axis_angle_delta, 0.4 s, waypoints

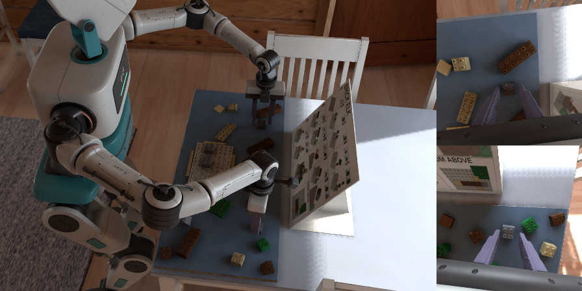R 537 -239 55, 0 0 -100, -20 -98 0, 46. L 568 206 46, 0 0 -100, 100 -4 0, 45. Base. Camera 438 -1028 1224, -1 68 -73, 100 3 1

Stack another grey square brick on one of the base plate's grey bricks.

right position: 0.0 0.0 0.0
left position: 0.1 0.0 -1.5
base: 0.0 0.0 0.0
